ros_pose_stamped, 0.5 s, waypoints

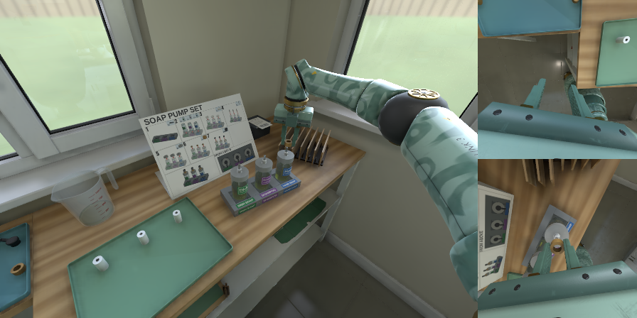R 620 -423 196, 0 -1 -100, -68 -73 0, 24. L 401 403 227, 0 1 -100, -1 -100 -1, 46. Base. Head -24 37. Camera 168 -35 553, 73 -33 -60, -41 -91 0
right_pose: {position: {x: 0.6195, y: -0.4227, z: 0.1958}, orientation: {x: 0.931, y: -0.365, z: 0.000, w: 0.003}}
right_gripper: {position: 0.0241}
left_pose: {position: {x: 0.4015, y: 0.4029, z: 0.2265}, orientation: {x: -1.000, y: 0.003, z: -0.002, w: 0.003}}
left_gripper: {position: 0.0459}
base: {forward: 0.0000, left: 0.0000, turn_left: 0.000}
head: {pan: -0.421, tilt: 0.648}

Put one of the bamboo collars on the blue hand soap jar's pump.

right_pose: {position: {x: 0.6198, y: -0.4222, z: 0.1924}, orientation: {x: 0.931, y: -0.365, z: 0.001, w: 0.002}}
right_gripper: {position: 0.0004}
left_pose: {position: {x: 0.4012, y: 0.4031, z: 0.2265}, orientation: {x: -1.000, y: 0.003, z: -0.002, w: 0.003}}
base: {forward: -0.0001, left: -0.0001, turn_left: 0.000}
head: {pan: -0.420, tilt: 0.648}
